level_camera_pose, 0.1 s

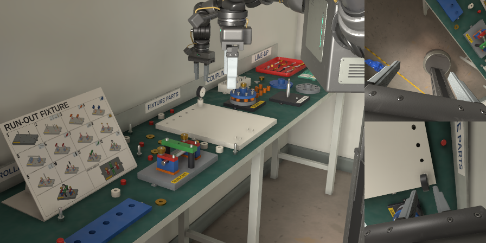R 83 648 2175, 0 100 0, -83 0 56, 35. L 111 339 1150, 0 100 0, 2 0 100, 110. Base. Camera 781, 0 37 93, 100 0 0
R521662794500600500417500556035 L528585538500600500502500600110 B500500500

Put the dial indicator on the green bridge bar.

R521665794500600500417500556033
